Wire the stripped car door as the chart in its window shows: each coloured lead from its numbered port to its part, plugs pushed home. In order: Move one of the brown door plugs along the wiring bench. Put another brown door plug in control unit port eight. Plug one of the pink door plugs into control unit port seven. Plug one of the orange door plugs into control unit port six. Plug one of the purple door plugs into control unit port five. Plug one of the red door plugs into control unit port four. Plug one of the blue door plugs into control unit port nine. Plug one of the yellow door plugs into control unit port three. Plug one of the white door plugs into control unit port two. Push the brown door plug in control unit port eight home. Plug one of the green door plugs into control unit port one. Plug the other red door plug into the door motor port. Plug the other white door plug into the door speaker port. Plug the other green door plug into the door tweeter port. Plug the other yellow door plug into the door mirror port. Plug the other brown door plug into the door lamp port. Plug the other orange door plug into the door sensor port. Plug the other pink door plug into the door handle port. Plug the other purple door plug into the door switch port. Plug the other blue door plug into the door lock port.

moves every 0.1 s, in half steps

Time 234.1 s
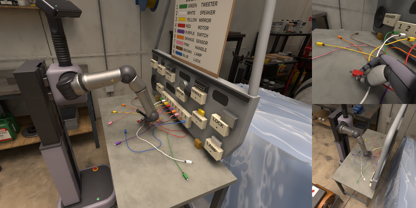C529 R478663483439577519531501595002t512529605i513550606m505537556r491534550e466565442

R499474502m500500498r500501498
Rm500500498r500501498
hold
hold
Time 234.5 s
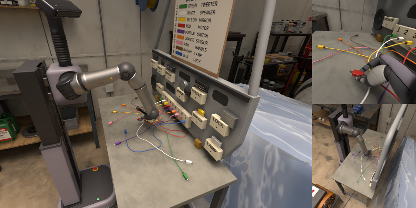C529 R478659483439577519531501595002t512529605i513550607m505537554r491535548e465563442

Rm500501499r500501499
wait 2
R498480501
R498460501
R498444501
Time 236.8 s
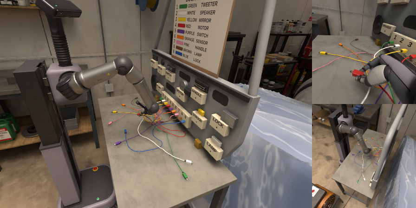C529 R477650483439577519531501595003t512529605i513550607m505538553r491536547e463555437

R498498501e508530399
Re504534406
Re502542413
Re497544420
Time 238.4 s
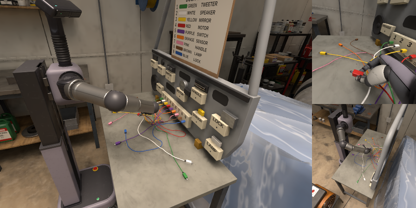C529 R478650483439577519531501595003t512529605i513550607m505538553r491536547e460582400

R504498491500512500500
R508496481498524501500
R512496474496532501500
R515494469496538501500
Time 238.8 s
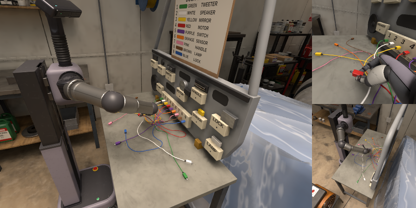C529 R479649481441577525541502591003t512529605i513550607m505538553r491536547e458581396

R516496465496540501500
R516496465496542501500
R514494465497542503500
R514494467497542503500
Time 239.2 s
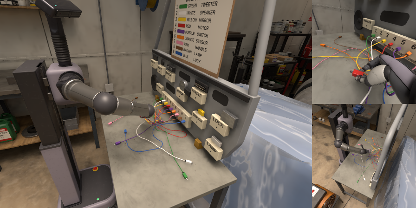C529 R482649475448577536561504579003t512529605i513550607m505538553r491536547e453579389

R516494467497542503500
R516496467497542503500
R516496467497542503500
R514496465497542503500
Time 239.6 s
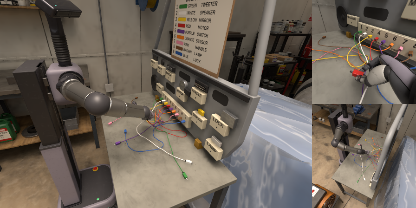C529 R485648470457577547579507562003t512529605i513550607m505538553r491536547e448576383

R514494467497542503500
R514494467497542503500
R515494469497542503500
R514496467499542502500
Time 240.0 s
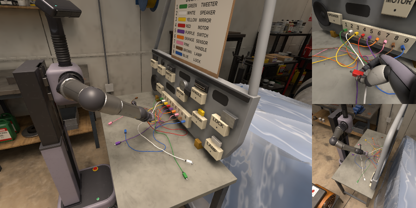C529 R488647464468577555591509540003t512529605i513550607m505538553r491536547e445569382

R514496467499542504500
R516496465499542504500
R516496465497542505500
R516496465497544505500e510436547
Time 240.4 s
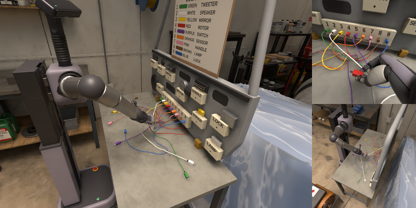C529 R491647458480577561598512517003t512529605i513550607m505538553r491536547e445559386

R517496464497548505500e511440549
R517498464499548504500e511450549
R517500462499548504500
R515502463499546502500
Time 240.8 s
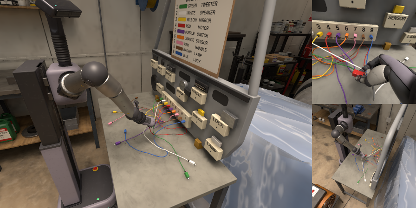C529 R495647452495577564598515490003t512529605i513550607m505538553r491536547e447550393

R514504465499544502500
R513504470499542504500
R515504469501542504500
R515504469501542504500
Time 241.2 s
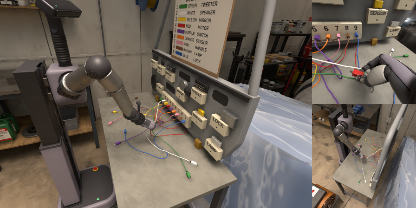C529 R498647447509577563593517466003t512529605i513550607m505538553r491536547e448546400

R514504467501542504500
R513504470501542504500
R513504470501544504500
R515504469503544503500
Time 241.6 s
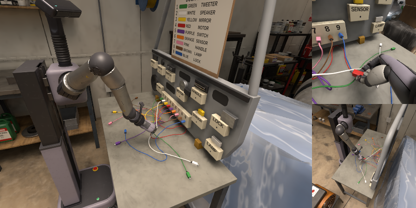C529 R501648441523576560581519445003t512529605i513550607m505538553r491536547e450544405

R515502469502542501500
R515502469502542501500
R515502471501542502500
R515504471503542503500
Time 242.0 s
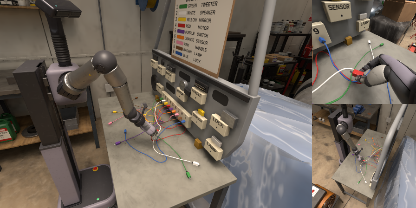C529 R504649435536576554565521427003t512529605i513550607m505538553r491536547e452544409

R515504471503542503500
R515504471503542503500
R515502471502542501500
R514502474502540501500
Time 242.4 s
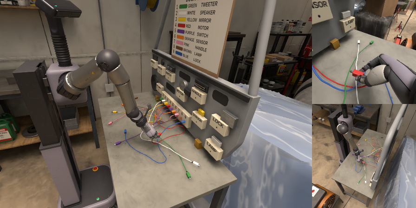C529 R507650430547576545545524414003t512529605i513550607m505538553r491536547e454544414

R513500478502536501500
R511492493502526501500
R509480512501516502500
R511460543500508500500
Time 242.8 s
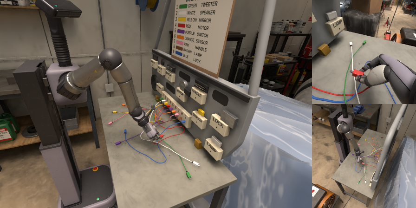C529 R509649428554575538529526408003t512529605i513550607m505538553r491536547e454543419

R515440566
R518426584
R521416594
R520412600
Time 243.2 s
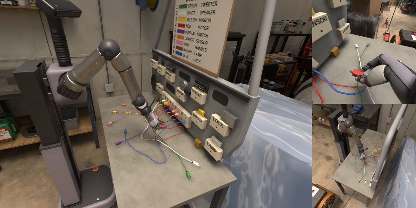C529 R512638439554575537528525407003t512529605i513550607m505538553r491536547e450535433

R524406605
R522406606
R524408605
R522414600
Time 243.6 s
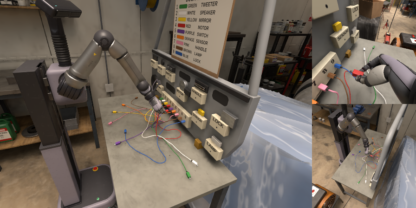C529 R517623457555575537528525407003t512529605i513550607m505538553r491536547e441528446

R523420595
R531434585
R538452575
R546478558
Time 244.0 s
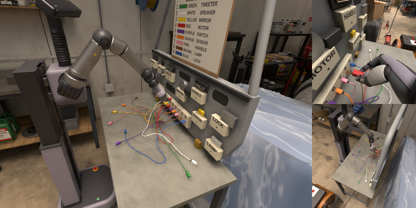C529 R522612472554575537528525407003t512529605i513550607m505538553r491536547e441528446

R550496541
R544506526t502514496i502486495
R533506516
R519502508
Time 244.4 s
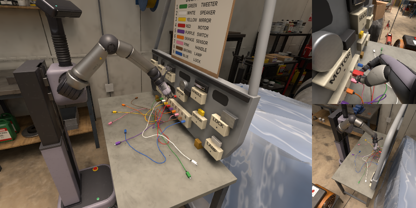C529 R530612477554576537528525407003t512528605i513550606m505538553r491536547e446534448

R507500504t502513496i502487496
hold
hold
hold
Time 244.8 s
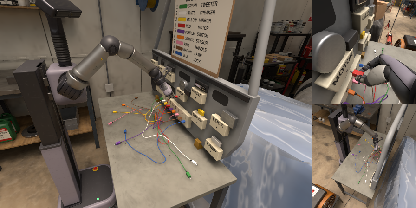C529 R531612477554575537528525407003t512529605i513550607m505538553r491536547e447535448

R501498504501500502500
R504498507
R506498509
R506498507
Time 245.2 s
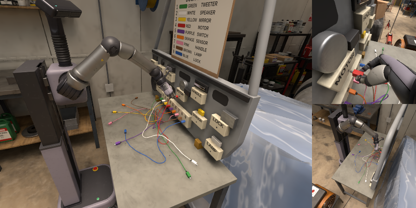C529 R532612478553576537528526407003t512529605i513550607m505538553r491536547e448535448

R508496506
R507498504
R507498504
R505498505
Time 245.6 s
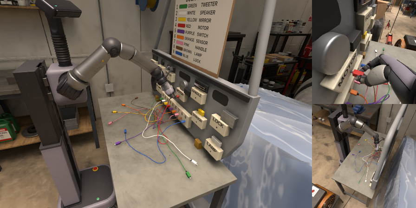C529 R533612479553576537527526407003t511529605i513550607m505538553r491536547e449537448

Rt502514496i502485495
Rt503515495i503483494
R503498503500500500500t503517494i503482493
Rt504519493i504480492
Rt504521493i504478491
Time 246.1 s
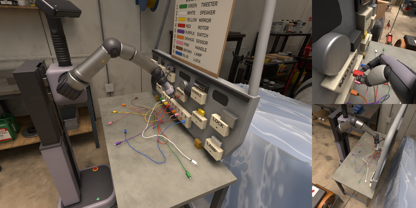C529 R534612479553576537527526407002t511529605i513550607m505538553r491536547e449537448

Rt504523491i504476489
R503500505t502512497i502488496
R506500509t500499500i499500500
R510500514i499501500
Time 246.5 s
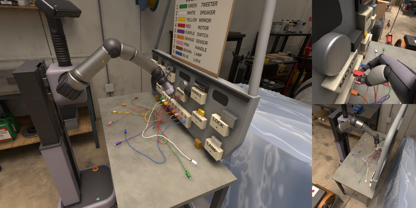C529 R534612479553576537527526407004t510528605i513552607m505538553r491536547e450537448

R510498516t501499500
R510500514
R509498512
R509498512i500498499
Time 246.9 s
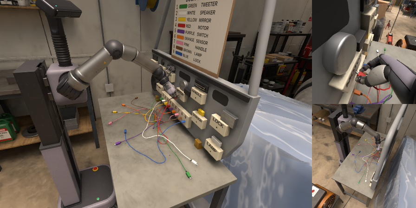C529 R536612481553576537527526407005t510528605i513553607m505538553r491536547e451539449

R510498514
R507500513i500497499
Rt501502500m500500501r500500501
Rm500500502r500499502
